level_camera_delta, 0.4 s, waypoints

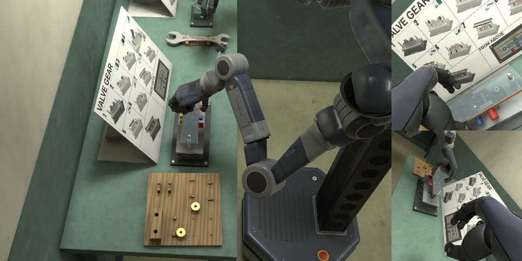R 46 994 1145, -13 96 -26, -41 -29 -86, 32, tips 15 24 124, 24 70 125, 6 70 125, -10 40 66, -21 39 59. L -18 1071 808, 2 100 1, 100 -2 -6, 59, tips 15 -9 124, 24 -83 125, 6 -84 125, -10 -40 64, -21 -39 58. Base. Camera 1217, 0 83 56, 100 0 0

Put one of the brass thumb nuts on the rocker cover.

R500500500t500500500i500500500m500500500r500500500l500500500 L503478423500507500480t501487500i500510500m500511500r500500501l500499501 B500500500
